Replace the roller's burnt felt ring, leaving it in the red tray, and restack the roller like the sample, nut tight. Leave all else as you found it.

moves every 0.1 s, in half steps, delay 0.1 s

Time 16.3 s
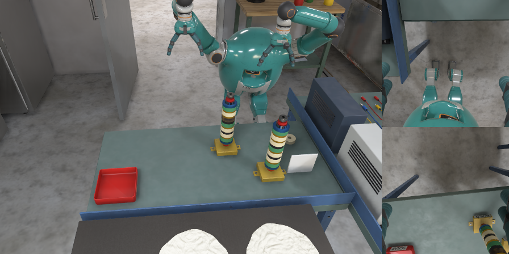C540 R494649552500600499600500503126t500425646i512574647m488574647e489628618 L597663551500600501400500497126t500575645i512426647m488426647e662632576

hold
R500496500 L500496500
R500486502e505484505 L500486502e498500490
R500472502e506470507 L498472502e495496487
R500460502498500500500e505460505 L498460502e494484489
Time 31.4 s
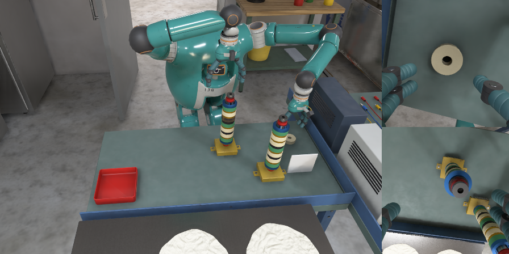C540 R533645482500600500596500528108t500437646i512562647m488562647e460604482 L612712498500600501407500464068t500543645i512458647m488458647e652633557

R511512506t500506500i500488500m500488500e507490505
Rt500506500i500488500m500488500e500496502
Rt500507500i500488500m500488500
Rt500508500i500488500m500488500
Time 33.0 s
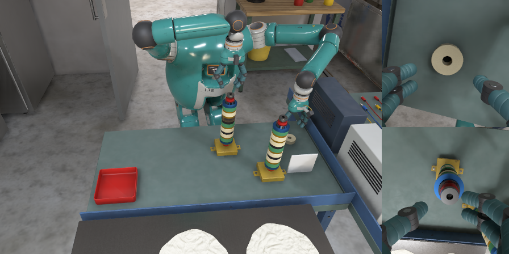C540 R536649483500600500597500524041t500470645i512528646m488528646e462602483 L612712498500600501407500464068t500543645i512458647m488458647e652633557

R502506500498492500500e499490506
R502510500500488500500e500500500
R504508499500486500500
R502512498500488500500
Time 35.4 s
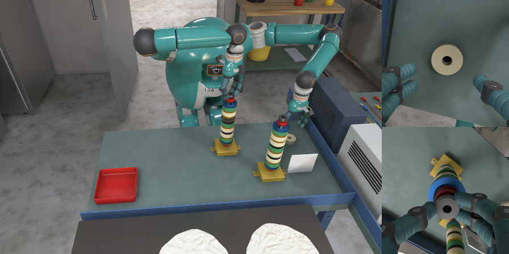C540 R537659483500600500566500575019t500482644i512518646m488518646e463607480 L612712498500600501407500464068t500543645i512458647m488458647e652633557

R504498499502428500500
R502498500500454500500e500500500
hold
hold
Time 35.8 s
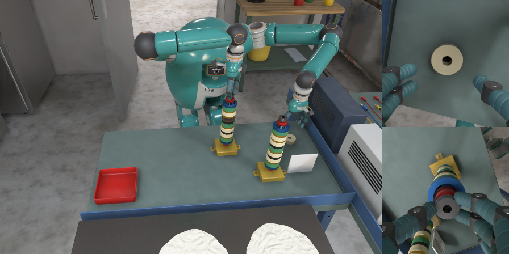C540 R538659483500600500528500596019t500482644i512518646m488518646e464609479 L612712498500600500407500464068t500543645i512458647m488458647e652633557

hold
R502498500500472500500t500534480i500471486m500472487
R502498500500438500500t500531483i500474488m500475489
R502498500500410500500t500529485i500476489m500477490
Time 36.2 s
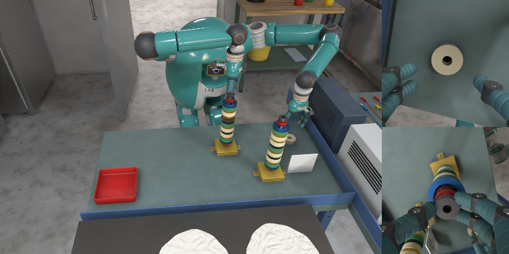C540 R538659483500600500514500599019t500482644i512518646m488518646e464610479 L612712498500600501407500464068t500543645i512458647m488458647e652633557

R502498502500390500500t500527486i500477490m500478491
R502498502500382500500t500526487i500478491m500479491
R502498502502380500500t500525488i500479491m500479492
R502498502502380500500m500480492
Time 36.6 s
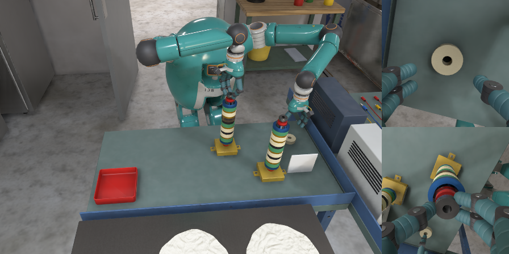C540 R538659483500600500439500580019t500482644i512518646m488518646e465614477 L612712498500600501407500464068t500543645i512458647m488458647e652633557

R502498502500380498500t500524489i500479492e505518493
R501498504500378498500
R501498504500378500500e504502499
R500498502500380500500i500480492m500481492e502496502
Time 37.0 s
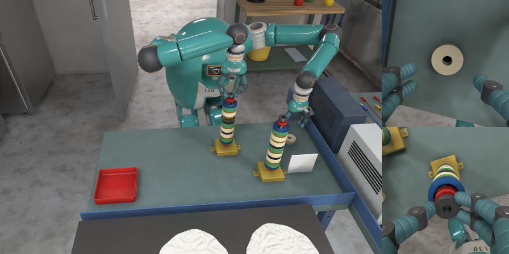C540 R538659483500600500400500503020t500482644i512518646m488518646e466619475 L612712498500600501407500464068t500543645i512458647m488458647e652633557

R498498502500380500500t500523489
R498498502502380500500e500500500
R498498502502380500500
R498498502502380500500e496498501
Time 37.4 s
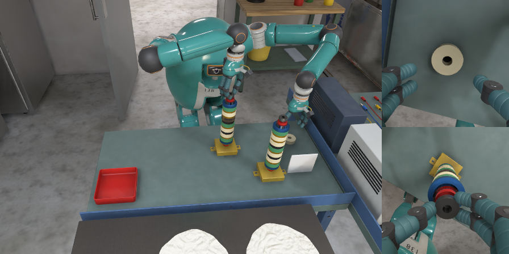C540 R538659483500600500434500425020t500482644i512518646m488518646e467619475 L612712498500600501407500464068t500543645i512458647m488458647e652633557

R498498500500380500500e496498501
R498498500500380500500
R498498500502380500500e498504498
R498498498502380500500e496498501
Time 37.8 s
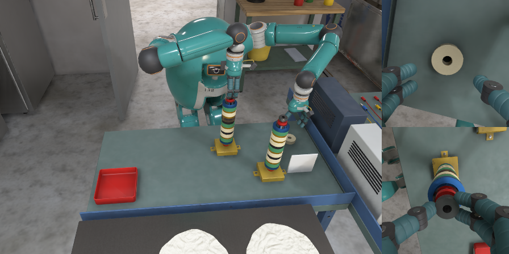C540 R538659484500600500527500404020t500482644i512518646m488518646e466620474 L612712498500600501407500464068t500543645i512458647m488458647e652633557

R498498498500384500500e500500500
R498498498500400500500e496492503
R500498498502422500500
R500498500502454500500
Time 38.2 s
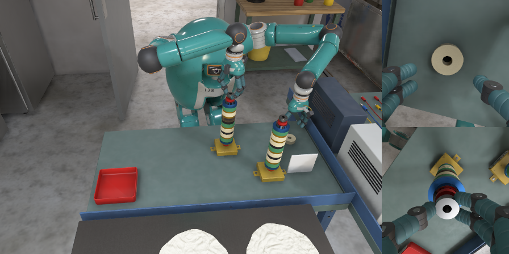C540 R537659483500600500581500441020t500482644i512518646m488518646e466620475 L612712498500600501407500464068t500543645i512458647m488458647e652633557

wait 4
Rt500518493i500485494m500485495
R500498500t500506498i500495498m500495498
Rt500499500i500501500m500501500
Rt500498500i500502500m500502500
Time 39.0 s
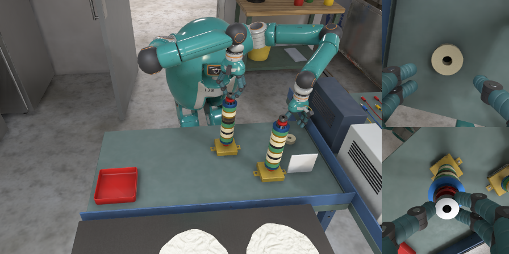C540 R537659483500600500588500452022t500480645i512519646m488519646e466620474 L612712498500600501407500464068t500543645i512458647m488458647e652633557

Rt500497500i500503500m500503500
Ri500503500m500503500
hold
Rt500499500i500502500m500502500
R500500500498504500500t500498500
R500500500498528500500i500501500m500501500e497486505
R500500502500558500500t500498500i500501500m500501500
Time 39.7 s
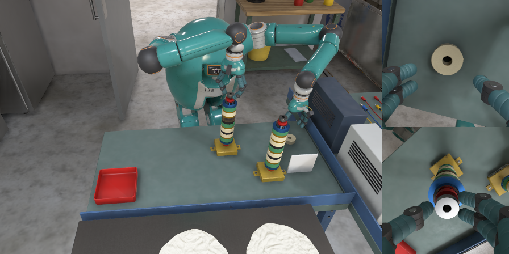C540 R537659483500600500587500451030t500477645i512523646m488523646e466620474 L612712498500600501407500464068t500543645i512458647m488458647e652633557

R500500502500588500500
R502500500500608500500
R502500500500618500500e496472511
R502500500500618500500
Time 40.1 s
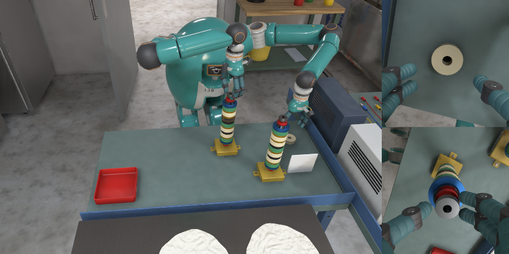C540 R538659484500600500545500411032t500475645i512524647m488524646e465617476 L612712498500600501407500464068t500543645i512458647m488458647e652633557

R502500502498620500500
R502500502498618500500
R502500500500618500500e499474513
R502500498500618500500
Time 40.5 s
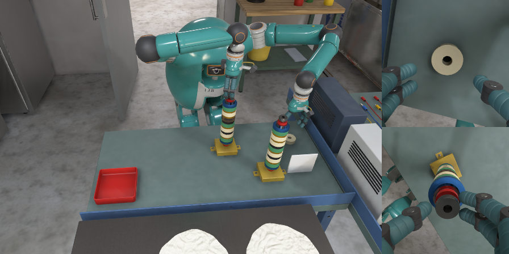C540 R538659484500600500460500408032t500475645i512524647m488524646e465611478 L612712498500600501407500464068t500543645i512458647m488458647e652633557

R502498498500620500500
R502502498498620500500e497476513
R500500498498620500500
R500498498500620500500
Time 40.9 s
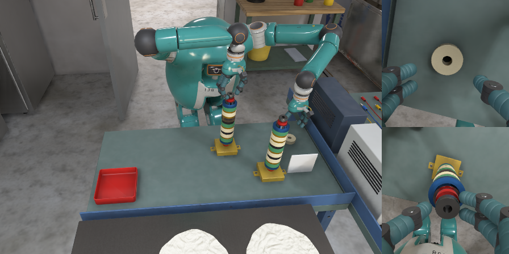C540 R539659483500600500404500471032t500475645i512524647m488524646e464606481 L612712498500600501407500464068t500543645i512458647m488458647e652633557

R499498496500620500500e497472517
R497500496500618500500
R498500498498618500500
R498500500498618500500
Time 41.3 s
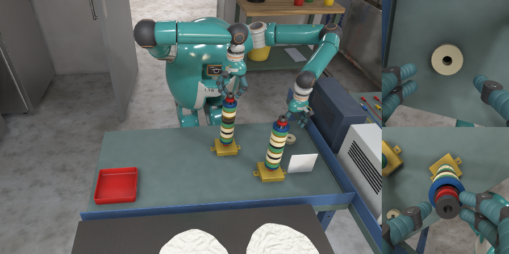C540 R538659483500600500417500556032t500475645i512524647m488524646e464600484 L612712498500600500407500464068t500543645i512458647m488458647e652633557

R498500500500618500500e502472520
R498500500500620500500
R498500498500620500500
R498500500500618500500e505470523
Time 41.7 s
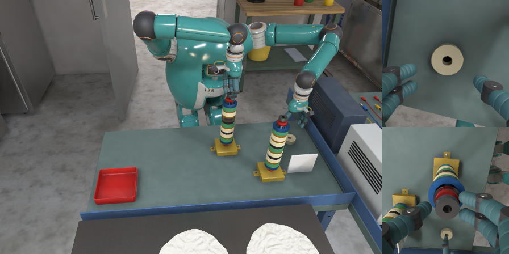C540 R538659482500600500490500599032t500475645i512524647m488524646e464595488 L612712498500600501407500464068t500543645i512458647m488458647e652633557

R498500500500618500500
R498498502498614500500t500503500i500496500m500496500
R498500502500600500500i500495500m500495500
R498500500500578500500t500504500
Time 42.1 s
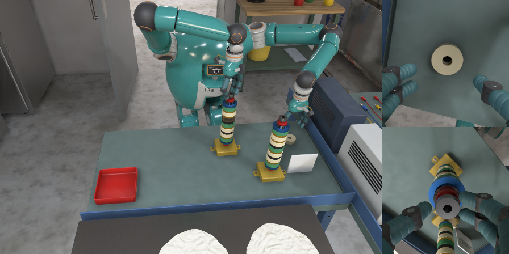C540 R537659483500600500569500573031t500475645i512524646m488524646e464589493 L612712498500600501407500464068t500543645i512458647m488458647e652633557

R500500500500544500500t500504501i500495500m500495500
R500500500500510500500i500499500m500501500
R500500498500474500500t500504500i500501500m500501500
R500500498500442500500t500507497i500494498m500494498
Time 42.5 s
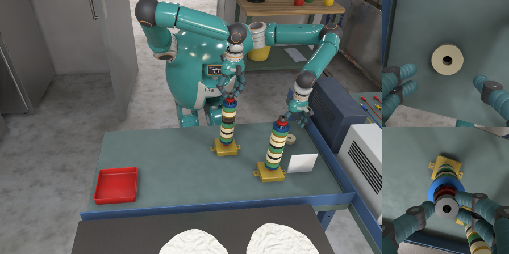C540 R537659483500600500590500544024t500479646i512520647m488520647e465587495 L612712498500600501407500464068t500543645i512458647m488458647e652633557

R502500498500412500500t500514494i500487496m500486496e497518484
R502500498500390500500t500519491i500481493m500481493
R502500498500382500500m500483494
R502498500500380500500t500519492m500483494
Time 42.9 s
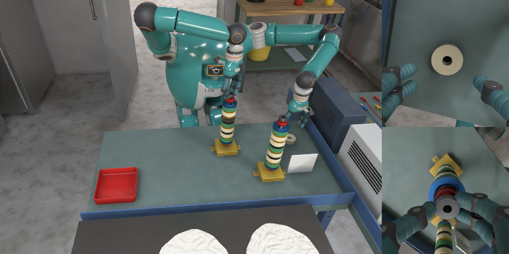C540 R538659483500600500550500587020t500482645i512519646m488519646e464591491 L612712498500600501407500464068t500543645i512458647m488458647e652633557

R504498499500382500500i500483494e498522482
R504500499500382500500
R502498502500380500500
R502498502502380500500
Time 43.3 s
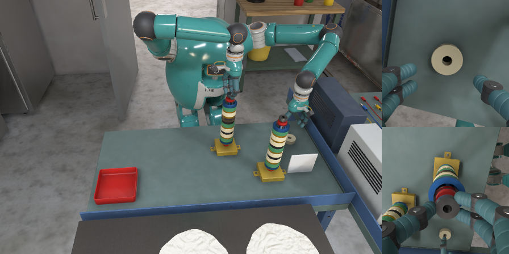C540 R538659483500600500465500594020t500482645i512519646m488519646e463597487 L612712498500600500407500464068t500543645i512458647m488458647e652633557

R502500502502380500500e501522485
R502500502500382500500
R503498504500382500500
R501500504500380500500
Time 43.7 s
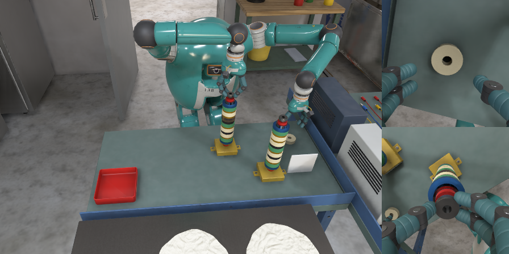C540 R538659483500600500406500534020t500482645i512518646m488519646e464602483 L612712498500600500407500464068t500543645i512458647m488458647e652633557

R501500504500380500500e501522487
R501500504500380500500
R498498502502382500500
R498498502502382500500e504522489
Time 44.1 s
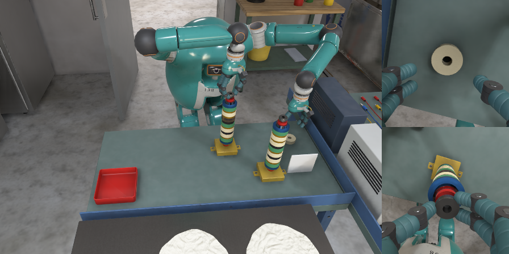C540 R538659483500600500414500449020t500482645i512519646m488519646e464607480 L612712498500600500407500464068t500543645i512458647m488458647e652633557

R498500502502380500500
R498500502500380500500
R498498500500380500500e502524489
R496498501500380500500
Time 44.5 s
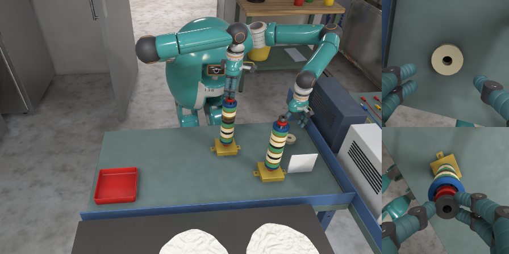C540 R538659484500600500484500401020t500481645i512518646m488518646e465613477 L612712498500600501407500464068t500543645i512458647m488458647e652633557

R496500501502382500500e502522491
R498500498502386500500
R498498498500400500500
R498500500500422500500
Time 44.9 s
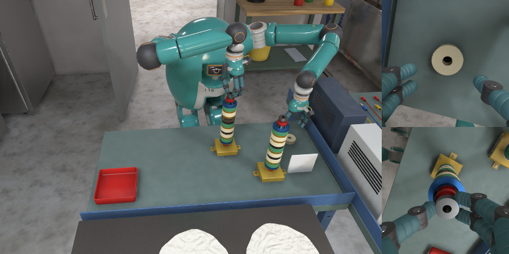C540 R538659483500600500565500424020t500481645i512518646m488518646e465618475 L612712498500600500407500464068t500543645i512458647m488458647e652633557

R500500500500456500500
R500500500500484502500
hold
R500498500500500500500
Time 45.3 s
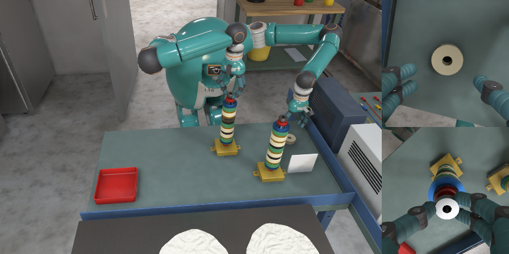C540 R537659483500600500588500452020t500481645i512518646m488518646e466620474 L612712498500600501407500464068t500543645i512458647m488458647e652633557

Rt500515494i500487496m500488496
Rt500505498i500496499m500496499
Rt500499500i500501500m500501500
Rt500498500i500502500m500502500
Rt500497500i500503500m500503500
Rt500497500i500504500m500504500
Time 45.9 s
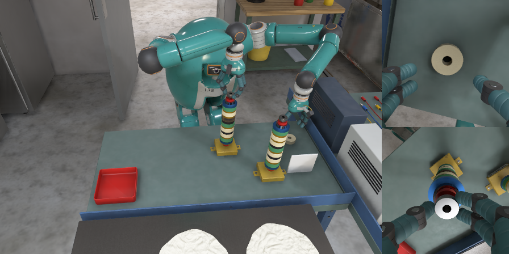C540 R537659483500600500588500452025t500479645i512521647m488521647e466620474 L612712498500600501407500464068t500543645i512458647m488458647e652633557

Rt500497500
hold
Rt500498500
hold
R500500500500504500500e496492503
R500500500500530500500
R500500502500558500500
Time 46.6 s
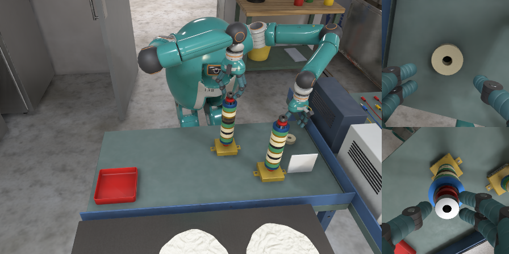C540 R537658483500600500586500449032t500475645i512524647m488524647e466619475 L612712498500600501407500464068t500543645i512458647m488458647e652633557

R500502502500588500500
R502500502500608500500e496476509
R502500500500616500500
R502498500498618500500
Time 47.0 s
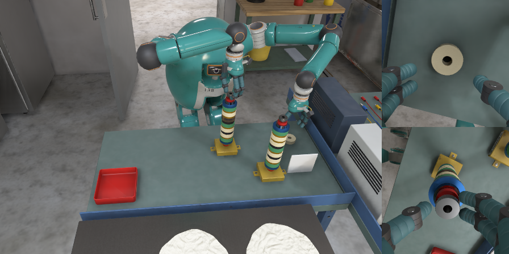C540 R538659484500600500545500411033t500475645i512524647m488524647e465616476 L612712498500600501407500464068t500543645i512458647m488458647e652633557

R502500500498620500500e496476509
R502500500500620500500
R502500500500620500500e497474513
R502500498500618500500
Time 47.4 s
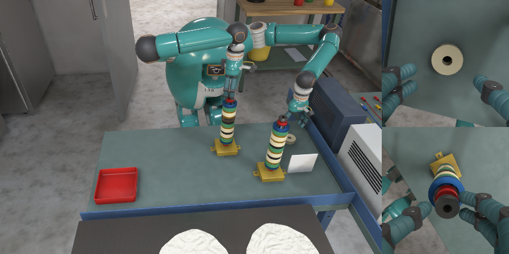C540 R538658484500600500460500408033t500475645i512524647m488524647e465611478 L612712498500600500407500464068t500543645i512458647m488458647e652633557

R502500498500618500500
R502500498500620500500e497472515
R500500498498620500500
R500498498498620500500
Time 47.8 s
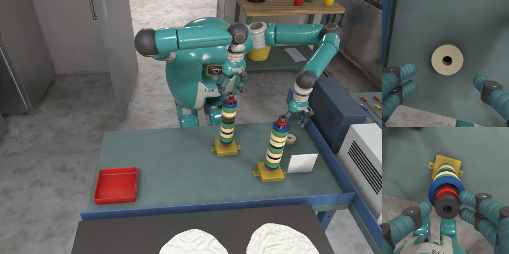C540 R538659483500600501404500471033t500475645i512524647m488524647e464606481 L612712498500600501407500464068t500543645i512458647m488458647e652633557

R500502498500618500500
R500500498500618500500e499474516
R498500498500620500500
R498498498500620500500
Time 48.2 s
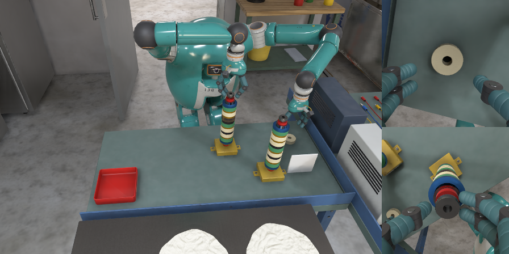C540 R538659483500600500417500555033t500475645i512524647m488524647e464601484 L612712498500600501407500464068t500543645i512458647m488458647e652633557

R498498498498618500500e500472520
R498500498498620500500
R498500500500618502500
R498500500500618500500e505470523
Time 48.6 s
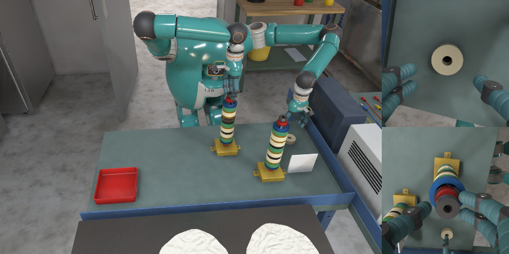C540 R538659482500600499489501599033t500475645i512524647m488524647e463595488 L612712498500600501407500464068t500543645i512458647m488458647e652633557

R498500500500620500500
R496500503500616500500t500504500i500495500m500495500
R498500502500600500500t500505500i500494500
R498500500498576500500i500494500m500495500
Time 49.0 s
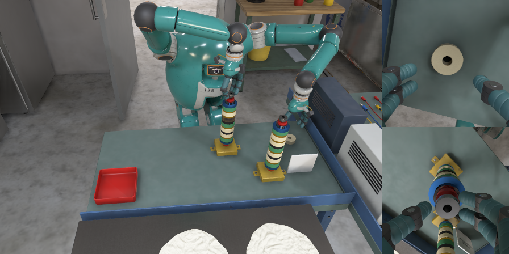C540 R537659483500600500569500572031t500475645i512523647m488524647e464589493 L612712498500600501407500464068t500543645i512458647m488458647e652633557

R500500500500544500500t500505500i500499499m500499499
R500500500500512500500t500505500i500500499
R500500498500472500500t500501500i500498499m500498499
R500500498500440500500t500507497i500491498m500492498e498510490
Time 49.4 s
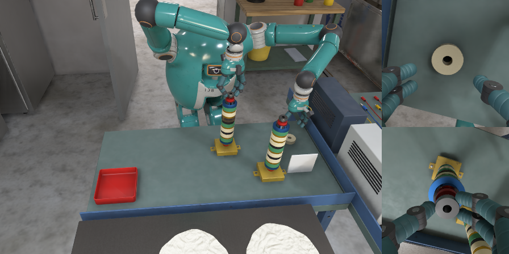C540 R537659483500600500590500544024t500480646i512520647m488521647e465587495 L612712498500600501407500464068t500543645i512458647m488458647e652633557

R502500498500412500500t500515493i500484495m500485496
R502500498500392500500t500520491i500481493m500482494
R502500498502382500500
R502500500502380500500t500520491e496524480
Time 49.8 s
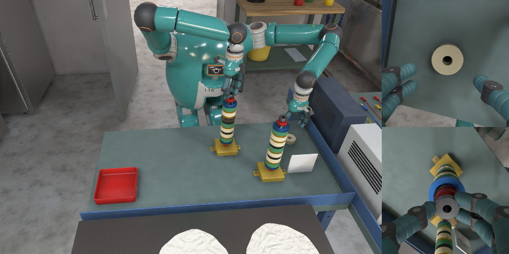C540 R538659483500600500550500587020t500482645i512519646m488519646e464591491 L612712498500600500407500464068t500543645i512458647m488458647e652633557

R502500500500382500500
R502500500500382500500
R502500502500380500500
R502500502500380500500
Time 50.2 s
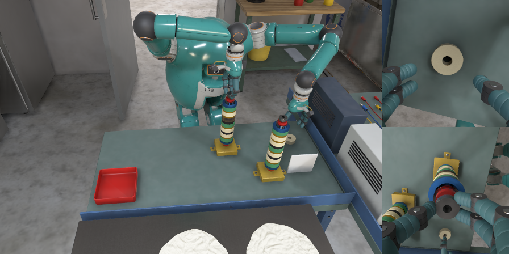C540 R538659483500600500466500594020t500482645i512518646m488519646e464597486 L612712498500600500407500464068t500543645i512458647m488458647e652633557

R502500502500380500500e501522485
R502500502502380500500
R501500504502382500500
R501500504500382500500e503522487
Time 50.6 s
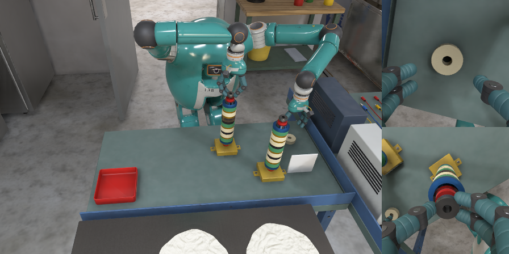C540 R538659483500600500406500533020t500482645i512518646m488519646e464602483 L612712498500600501407500464068t500543645i512458647m488458647e652633557

R501500504500380500500
R501500504502380500500
R498500502502380500500e501524487
R498500502502380500500
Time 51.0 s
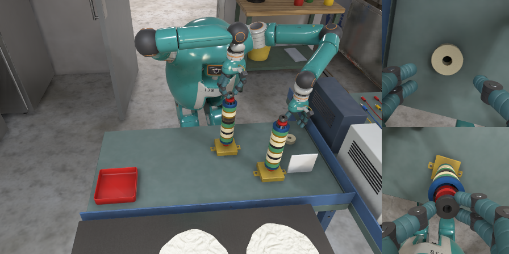C540 R538658483500600500414500449020t500482645i512518646m488519646e464608480 L612712498500600501407500464068t500543645i512458647m488458647e652633557

R498500502500382500500
R498500502500382500500e502520489
R498500500502380500500
R498498500502380500500
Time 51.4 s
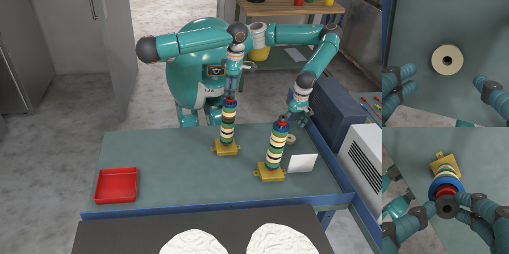C540 R538658484500600500484500401020t500482645i512518646m488519646e465613477 L612712498500600501407500464068t500543645i512458647m488458647e652633557

R498498500502380500500e502522491
R498496500500384500500
R498496498500402500500
R498496498502424500500
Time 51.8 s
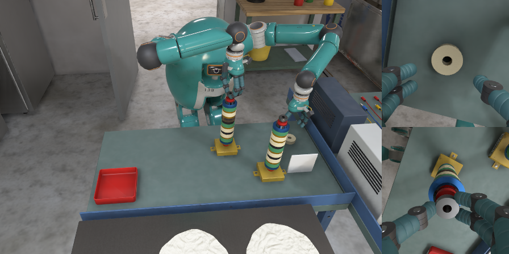C540 R538658484500600500565500424020t500482645i512518646m488519646e466617475 L612712498500600500407500464068t500543645i512458647m488458647e652632557

R500494500500456500500
R500494500500484500500
hold
hold
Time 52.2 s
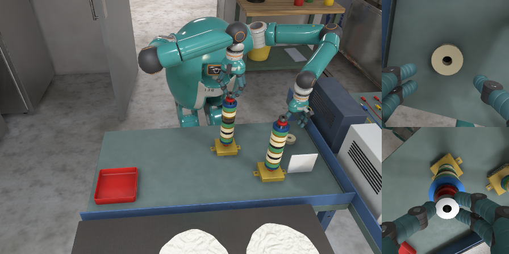C540 R537658483500600500588500452020t500482645i512518646m488519646e466620474 L612712498500600501407500464068t500543645i512458647m488458647e652633557

Rt500515494i500487496m500488496
Rt500505498i500496499m500496499
Rt500499500i500501500m500501500
Rt500498500i500502500m500502500
Rt500497500i500503500m500503500
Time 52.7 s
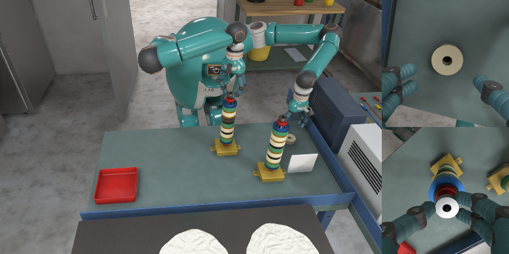C540 R537658483500600500588500452023t500480645i512520647m488520647e466620474 L612712498500600500407500464068t500543645i512458647m488458647e652633557

Rt500497500i500503500m500503500
hold
Rt500498500i500502500m500502500
Rt500498500
Ri500501500
R500500500500504500500
R500500500500528500500
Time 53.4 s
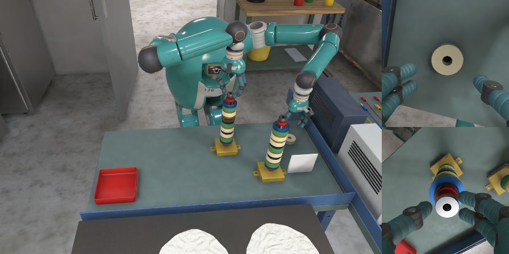C540 R537657483500600500588500452032t500475645i512524647m488524647e466620475 L612712498500600501407500464068t500543645i512458647m488458647e652633557

R500500502500558500500e495484505
R500500502500588500500
R502500502498608500500
R502500502498616500500e496472511
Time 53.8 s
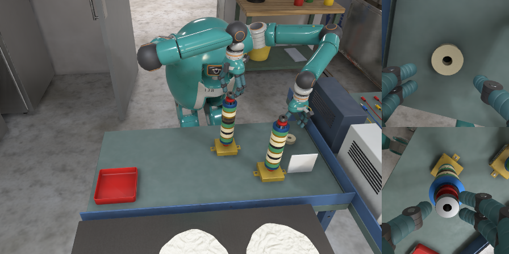C540 R537658484500600500563500422032t500475645i512524647m488524647e466617475 L612712498500600501407500464068t500543645i512458647m488458647e652633557

R502502500500620500500
R502500500500620500500
R502500500500620500500e495474513
R502500500498618500500
